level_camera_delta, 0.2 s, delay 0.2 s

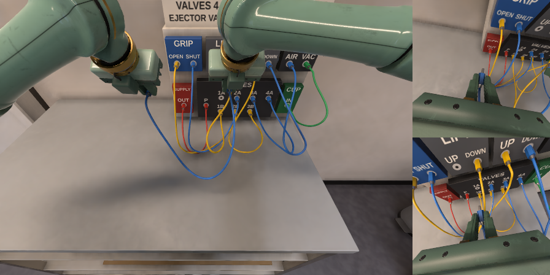R 61 234 412, 0 83 56, 100 -1 0, 13. L -139 216 368, 5 82 57, 100 0 -10, 14. Base. Head 0 46. Camera 1287, 0 72 69, 100 0 0

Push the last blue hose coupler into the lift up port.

R491576553502501501487 L491488535500499500486 B500500500 E500499
